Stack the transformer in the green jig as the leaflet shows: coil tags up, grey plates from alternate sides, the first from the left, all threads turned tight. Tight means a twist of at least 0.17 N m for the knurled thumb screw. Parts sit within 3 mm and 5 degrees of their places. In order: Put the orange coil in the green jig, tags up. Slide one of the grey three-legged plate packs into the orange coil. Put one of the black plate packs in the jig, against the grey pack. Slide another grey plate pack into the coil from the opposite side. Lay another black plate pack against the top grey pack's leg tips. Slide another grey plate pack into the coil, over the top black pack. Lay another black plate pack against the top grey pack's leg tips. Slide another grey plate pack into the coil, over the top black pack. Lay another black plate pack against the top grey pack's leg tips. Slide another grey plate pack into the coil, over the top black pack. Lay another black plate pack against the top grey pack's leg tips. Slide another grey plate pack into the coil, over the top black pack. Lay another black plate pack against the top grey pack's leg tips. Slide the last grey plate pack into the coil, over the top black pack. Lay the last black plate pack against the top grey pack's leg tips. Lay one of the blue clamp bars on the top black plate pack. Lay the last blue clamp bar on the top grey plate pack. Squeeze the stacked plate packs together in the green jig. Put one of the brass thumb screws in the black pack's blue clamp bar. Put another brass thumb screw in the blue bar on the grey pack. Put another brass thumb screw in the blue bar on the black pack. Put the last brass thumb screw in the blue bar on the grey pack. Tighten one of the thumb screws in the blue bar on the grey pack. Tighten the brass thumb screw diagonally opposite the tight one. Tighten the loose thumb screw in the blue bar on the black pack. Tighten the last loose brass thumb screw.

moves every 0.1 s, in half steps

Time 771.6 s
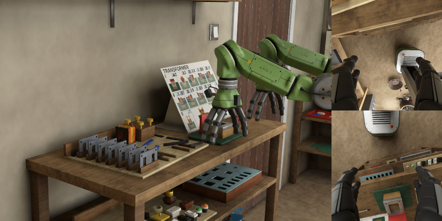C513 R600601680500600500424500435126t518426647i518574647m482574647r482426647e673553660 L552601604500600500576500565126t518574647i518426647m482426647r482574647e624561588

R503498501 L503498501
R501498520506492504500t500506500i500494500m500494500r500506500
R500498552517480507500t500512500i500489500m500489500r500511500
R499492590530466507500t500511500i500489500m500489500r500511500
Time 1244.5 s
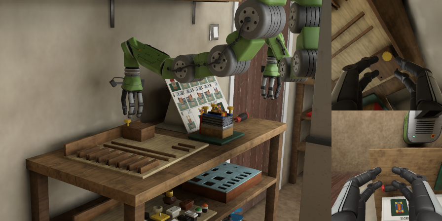C513 R625602775500600500441500419022t518481647i518519647m482519647r482481646e629561701 L471608700499600500460500592036t519526646i518474647m482475646r482526647e525555645

hold
L502502499
L502506499
L502512499
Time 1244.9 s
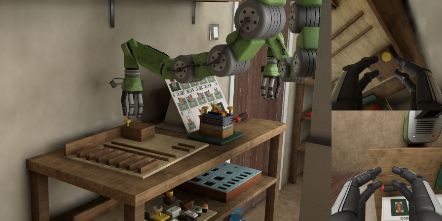C513 R625602775500600500441500419022t518481647i518519647m482519647r482481646e629561701 L471609701499600500460500592036t519526646i518474647m482475646r482526647e525555645

L502518499501500497500
L501520497
L501518497
L501512497
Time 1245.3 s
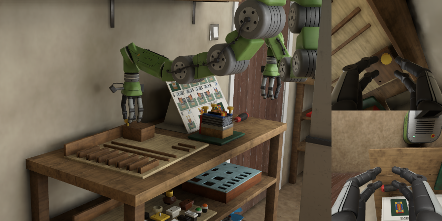C513 R625602775500600500441500419022t518481647i518519647m482519647r482481646e629561701 L471613701501600500460500592036t519526646i518474647m482475646r482526647e525556645

L501506497
L501502497
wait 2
Lt500496500i500505500m500504500r500495500
Lt500490500i500511500m500510500r500489500
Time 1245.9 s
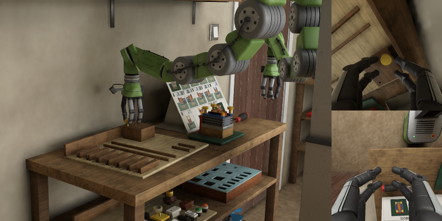C513 R625602775500600500441500419022t518481647i518519647m482519647r482481646e629561701 L471614701501600500460500592035t519525646i518475647m482475646r482525647e525556645

Lt500492500i500508500m500507500r500492500
Lt500495499i500509497m500508498r500491497
Lt500488495i500520492m500518493r500482492
Lt500480491i500530485m500527487r500473486
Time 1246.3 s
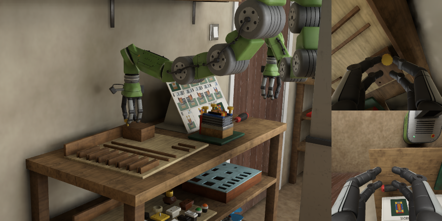C513 R625602775500600500441500419022t518481647i518519647m482519647r482481646e629561701 L471614701501600500460500592020t519518646i518482646m482488644r482511644e525556645

Lt500479490i500530485m500523488r500477488
Lt500477490i500531485m500518491r500482491
hold
Lt500478490
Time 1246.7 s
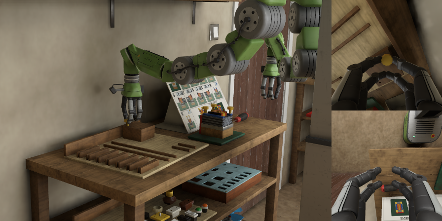C513 R625602775500600500441500419022t518481647i518519647m482519647r482481646e629561701 L471614701501600500460500592018t519517646i518483646m482494642r482505641e525556645

Lm500518490
L501494497
L503486496
L503474496
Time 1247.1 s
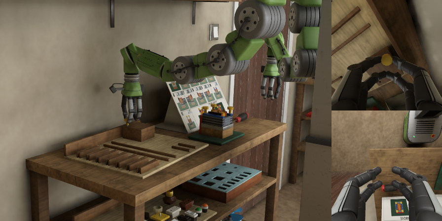C513 R625602775500600500441500419022t518481647i518519647m482519647r482481646e629561701 L471613701501600500460500592018t519517646i518483646m482494642r482505642e525556645

L501462497
L501448497
L501438497
L505432497500494500500
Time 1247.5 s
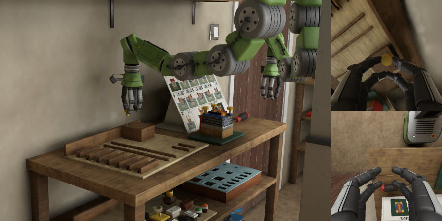C513 R625602775500600500441500419022t518481647i518519647m482519647r482481646e629561701 L471602701500600500460500592018t519517646i518483646m482494642r482505642e524552646

L512428496500484500500
L528432497499472498500
L546436501499460498500
L566450502497446499500
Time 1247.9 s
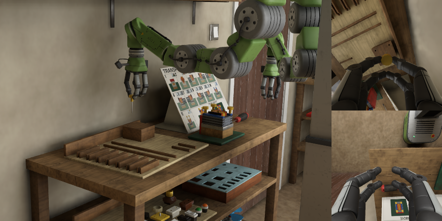C513 R625602775500600500441500419022t518481647i518519647m482519647r482481646e629561701 L477588702500600501442499582018t519517646i518483646m482494642r482505642e527546646

L584462502497438499500
L596478503499434498500
Re499502503 L601490504499432498500e560476481
L601498504499432498500
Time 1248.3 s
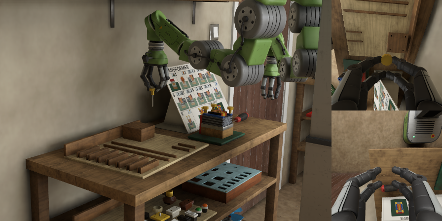C513 R625602775500600500441500419022t518481647i518519647m482519647r482481646e629562701 L494582703499600501414499550018t519517646i518483646m482494642r482505642e540542642

L603504503499432498500
L603510503498432496500
L601510504499432498500e549504486
Re500494500 L604512505499432498500e545520488
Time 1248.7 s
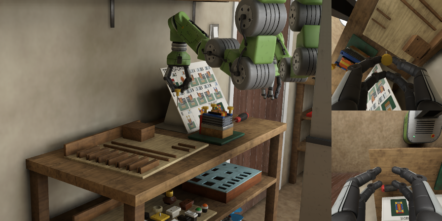C513 R625602775500600500441500419022t518481647i518519647m482519647r482481646e629562701 L519583704499600500400499495018t519517646i518483646m482494642r482505642e553541637

L604512505499432498500e542522490
L603510503499432498500e540516491
L603512503499434498500e537512492
L597512504499436498500e534512496
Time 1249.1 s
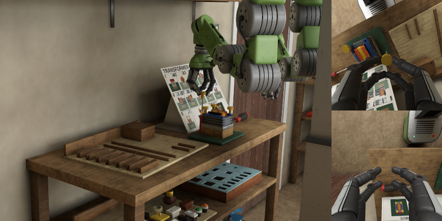C513 R625602775500600500441500419022t518481647i518519647m482519647r482481646e629561701 L542586706499600500416499446018t519517646i518483646m482494642r482505642e562545634

L585510504501444497500
L566508502501456497500
L545504500499472498500
L526502498499484498500
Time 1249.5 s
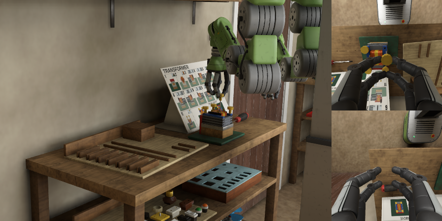C513 R625602775500600500441500419022t518481647i518519647m482519647r482481646e629561701 L556588707499600500438499422018t519517646i518483646m482494642r482505642e567545633

hold
hold
hold
hold
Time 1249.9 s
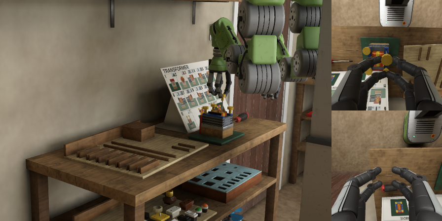C513 R625602775500600500441500419022t518481647i518519647m482519647r482481646e629561701 L557588707500600499440499420018t519517646i518483646m482494642r482505642e568545633

hold
L503500496
L503502496
Re501498502 L502504495e499514503
Re500496500 L502506495e499518503
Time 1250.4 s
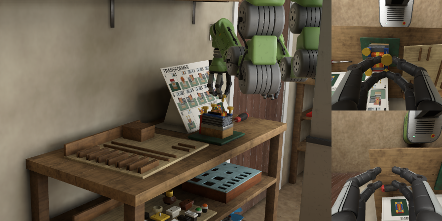C513 R625602775500600500441500419022t518481647i518519647m482519647r482481646e629561701 L558589707500600499440499420018t519517646i518483646m482494642r482505642e568546633

Re500496500 Le499512503
L501502497
hold
hold
hold
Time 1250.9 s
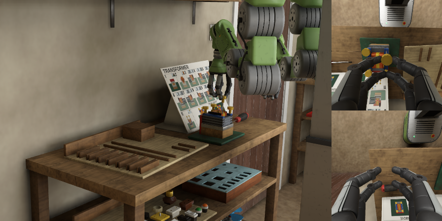C513 R625602775500600500441500419022t518481647i518519647m482519647r482481646e629561701 L558590707500600499440499420018t519517646i518483646m482494642r482505642e568548633

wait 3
L500502496
L500504496
L499508498
L499510498
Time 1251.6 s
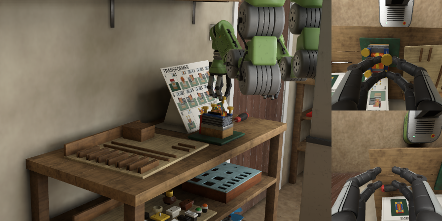C513 R625602775500600500441500419022t518481647i518519647m482519647r482481646e629561701 L558590707500600499440499420018t519517646i518483646m482494642r482505642e568549633

L501510497
L501510497
L501508497
L500508496
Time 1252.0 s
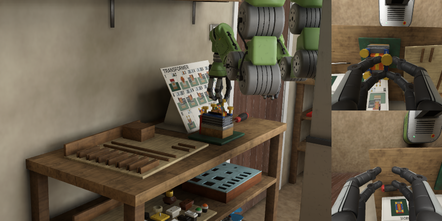C513 R625602775500600500441500419022t518481647i518519647m482519647r482481646e629561701 L558593707500600499440499420018t519517646i518483646m482494642r482505642e568550633

L500510496
L501510497
L501510497
L501510497
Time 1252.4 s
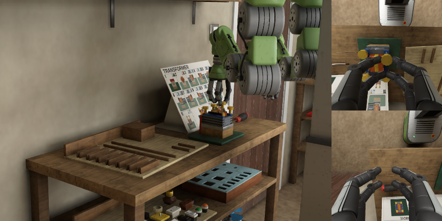C513 R625602775500600500441500419022t518481647i518519647m482519647r482481646e629561701 L558595707500600499440499420018t519517646i518483646m482494642r482505642e568552633

L501510497
L501510497
L501510497
L500510496
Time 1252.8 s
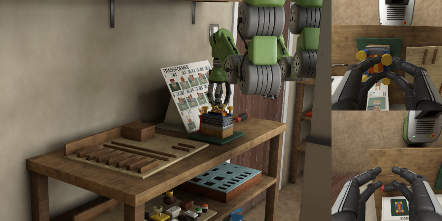C513 R625602775500600500441500419022t518481647i518519647m482519647r482481646e629561701 L558598707500600499440499420018t519517646i518483646m482494642r482505642e568554633

L500510496
L501510497
L501508497
L501508497
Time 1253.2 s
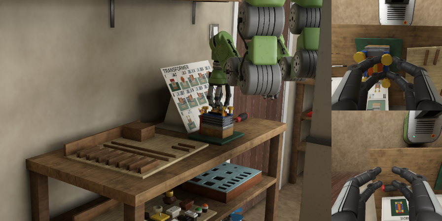C513 R625602775500600500441500419022t518481647i518519647m482519647r482481646e629561701 L558601707500600499440499420018t519517646i518483646m482494642r482505642e568555632

L501508497
L501506497
hold
hold
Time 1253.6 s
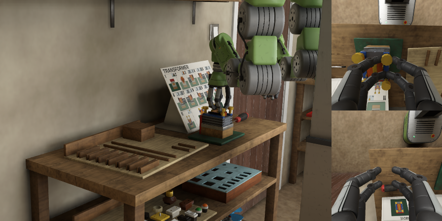C513 R625602775500600500441500419022t518481647i518519647m482519647r482481646e629561701 L558602707500600499440499420018t519517646i518483646m482494642r482505642e568556632

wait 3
Lt500486494i500522491m500512494r500488494
Lt500497499i500505499m500503499r500497499
Lt500501500i500499500m500499500r500501500
Lt500501500i500499500m500499500r500501500
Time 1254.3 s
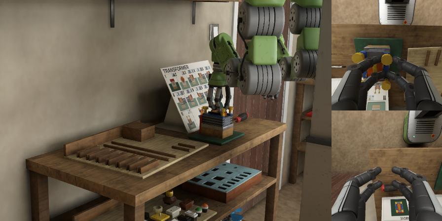C513 R625602775500600500441500419022t518481647i518519647m482519647r482481646e629561701 L558602707500600499440499420022t519519646i518480647m482492643r482506642e568556632

Lt500501500i500499500m500499500r500502500
Lt500502500i500499500m500498500r500502500
Lt500507500i500494499m500489501r500511501
Lt500507500i500493499m500486502r500514503
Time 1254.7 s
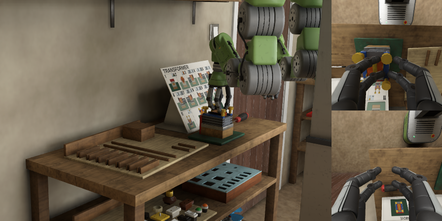C513 R625602775500600500441500419022t518481647i518519647m482519647r482481646e629561701 L558602707500600499440499420031t519523646i518477646m482486643r482513643e568556632

Lt500504500i500496500m500487503r500514503
Lm500492503r500510503
Lm500495502
L500492496r500503501
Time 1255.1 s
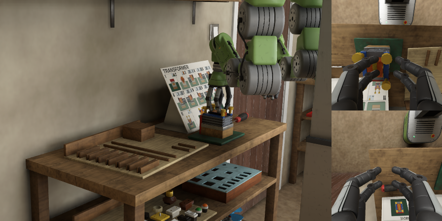C513 R625602775500600500441500419022t518481647i518519647m482519647r482481646e629561701 L558602707500600499440499420036t519526646i518474647m482475647r482525646e568556632

L500486496
L499484498m500499500r500501500
L499482498
L501482497
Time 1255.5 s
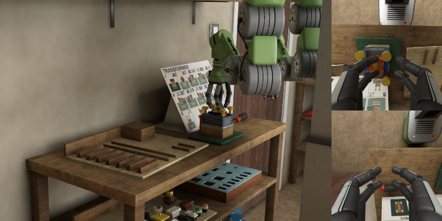C513 R625602775500600500441500419022t518481647i518519647m482519647r482481646e629561701 L557599707500600500440500420036t519526646i518474647m482474647r482526646e568554632

L501486497
L501492497
hold
hold
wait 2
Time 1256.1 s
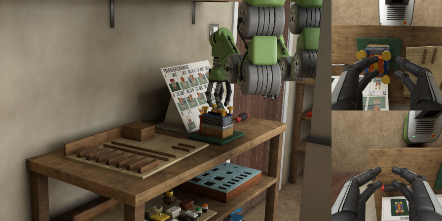C513 R625602775500600500441500419022t518481647i518519647m482519647r482481646e629561701 L558597707500600499440499420036t519526646i518474647m482474647r482526646e568553633

L505498493500456500500t500497501i500504500m500504500r500496500
L510498488500412500500t500496501i500505500m500505500r500495500
L511498486501398502500t500496500i500505500m500505500
L509498486501396502500t500497499i500504499m500504499r500497499
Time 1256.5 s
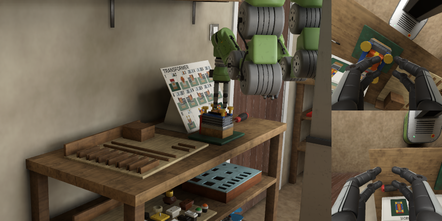C513 R625602775500600500441500419022t518481647i518519647m482519647r482481646e629561701 L559597705499600499499499400027t519522647i518479647m482479647r482521646e568549630

L509500486500398500500t500490497i500513496m500514496r500487496
L509500486500398500500t500498499i500504499m500504499r500497499
L510498488500396500500t500493498i500511497m500511497r500489497
L510498488500396500500t500503502i500494502m500494502r500505502
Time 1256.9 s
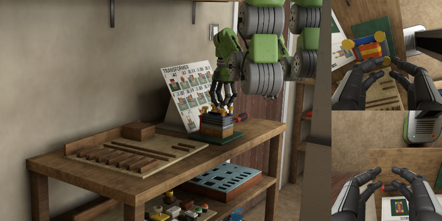C513 R625602775500600500441500419022t518481647i518519647m482519647r482481646e629561701 L561597703500600499563499422013t519516645i518487644m482487644r482514644e569550628

L510500488501398502500t500503502
L511498487501396502500
L511498486500398500500r500503501
L507498487500398500500
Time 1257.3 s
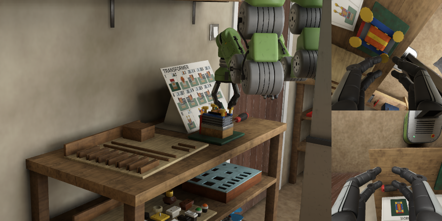C513 R625602775500600500441500419022t518481647i518519647m482519647r482481646e629561701 L563597700500600499600500499022t519519647i518481646m482481646r482519646e570552626

L504500491501398502500
L503502496501406502500
L501510497502440499500
L501518497500478500500
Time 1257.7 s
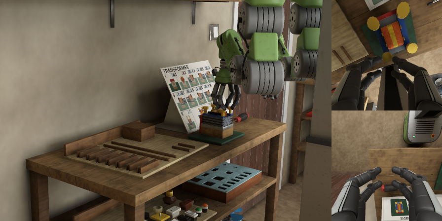C513 R625602775500600500441500419022t518481647i518519647m482519647r482481646e629561701 L564599700500600500585500553023t519519647i518481646m482481646r482519646e570553625

L500514496
L501504497
hold
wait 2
Lt500495500i500504500m500505500r500496500
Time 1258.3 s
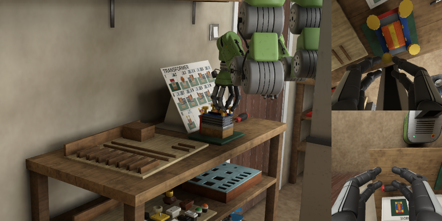C513 R625602775500600500441500419022t518481647i518519647m482519647r482481646e629561701 L564600700500600499585501553022t519519647i518481646m482481646r482519646e570553625

hold
Lt500499500i500504500m500505500r500495500
Li500504500m500504500r500495500
Lt500496499i500502500m500502500r500498500
